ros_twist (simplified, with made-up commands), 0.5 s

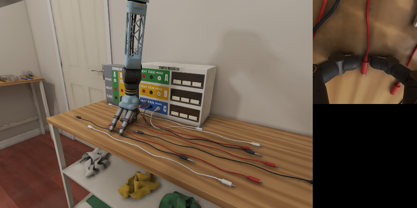R 635 205 823, -1 6 -100, -99 -13 1, 15, tips 0 -20 157, 30 126 156, 0 18 159, -30 125 157. Camera 39 -326 1222, 81 49 -33, 53 -85 3

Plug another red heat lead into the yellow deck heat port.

twist: {linear: {x: -0.002, y: 0.001, z: -0.001}, angular: {x: 0.00, y: 0.00, z: 0.00}}
gripper: {position: 0.006}
thumb: {thumb_x: 0.000, thumb_y: 0.010, thumb_z: -0.005}
index: {index_x: 0.000, index_y: -0.003, index_z: 0.003}
middle: {middle_x: 0.000, middle_y: -0.019, middle_z: -0.007}
ring: {ring_x: 0.000, ring_y: -0.003, ring_z: 0.003}
